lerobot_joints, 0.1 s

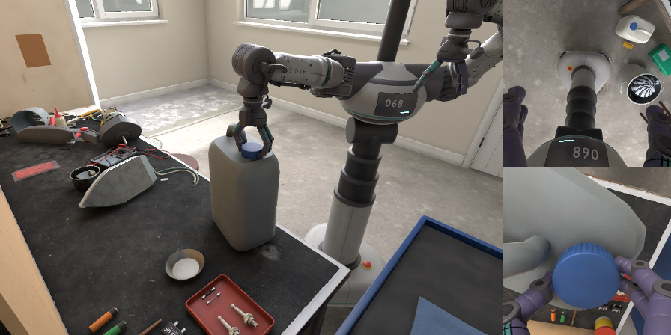R joints 106 4 -94 57 -102 101 54, 368 -406 252, 0 0 -100, 45 89 0, 37, tips 0 -25 95, 8 24 96, -8 22 96. L joints 135 9 84 79 134 100 -18, 276 -3 360, 0 0 -100, 0 -100 0, 83, tips 0 50 96, 8 -49 97, -8 -49 97. Torso joints 247. Camera 891 -416 528, -85 2 -52, 1 100 2
{"right_j1.pos": 106.5, "right_j2.pos": 4.1, "right_j3.pos": -94.0, "right_j4.pos": 56.7, "right_j5.pos": -102.3, "right_j6.pos": 101.4, "right_j7.pos": 54.1, "right_grip.pos": 44, "right_thumb_x.pos": 0.0, "right_thumb_y.pos": -25.1, "right_thumb_z.pos": 95.3, "right_index_x.pos": 7.6, "right_index_y.pos": 23.7, "right_index_z.pos": 96.2, "right_middle_x.pos": -7.6, "right_middle_y.pos": 22.3, "right_middle_z.pos": 96.1, "left_j1.pos": 135.2, "left_j2.pos": 8.6, "left_j3.pos": 84.5, "left_j4.pos": 78.6, "left_j5.pos": 133.7, "left_j6.pos": 100.1, "left_j7.pos": -18.2, "left_grip.pos": 100, "left_thumb_x.pos": 0.0, "left_thumb_y.pos": 50.0, "left_thumb_z.pos": 96.0, "left_index_x.pos": 7.6, "left_index_y.pos": -49.3, "left_index_z.pos": 96.7, "left_middle_x.pos": -7.6, "left_middle_y.pos": -49.3, "left_middle_z.pos": 96.7, "t1.pos": 246.6}

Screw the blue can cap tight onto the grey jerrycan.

{"right_j1.pos": 106.3, "right_j2.pos": 3.9, "right_j3.pos": -93.7, "right_j4.pos": 57.4, "right_j5.pos": -102.3, "right_j6.pos": 101.0, "right_j7.pos": 52.3, "right_grip.pos": 28, "right_thumb_x.pos": 0.0, "right_thumb_y.pos": -21.2, "right_thumb_z.pos": 94.8, "right_index_x.pos": 7.6, "right_index_y.pos": 19.6, "right_index_z.pos": 95.7, "right_middle_x.pos": -7.6, "right_middle_y.pos": 18.2, "right_middle_z.pos": 95.6, "left_j1.pos": 135.2, "left_j2.pos": 8.4, "left_j3.pos": 84.5, "left_j4.pos": 78.4, "left_j5.pos": 133.7, "left_j6.pos": 100.2, "left_j7.pos": -18.2, "left_grip.pos": 100, "left_thumb_x.pos": 0.0, "left_thumb_y.pos": 50.0, "left_thumb_z.pos": 96.0, "left_index_x.pos": 7.6, "left_index_y.pos": -49.3, "left_index_z.pos": 96.7, "left_middle_x.pos": -7.6, "left_middle_y.pos": -49.3, "left_middle_z.pos": 96.7, "t1.pos": 246.4}
